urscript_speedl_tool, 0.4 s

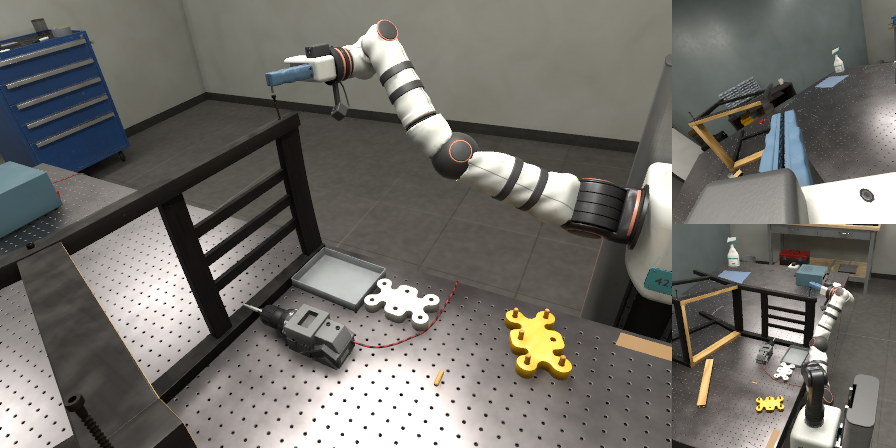R -132 227 809, -82 -5 -57, -57 15 81, 3. Camera 627, -5 56 82, 100 10 0

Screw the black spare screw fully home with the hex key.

speedl(in_tool([-0.003, -0.001, 0.001, 0.00, 0.00, 0.00]), a=5)
rq_move(249)
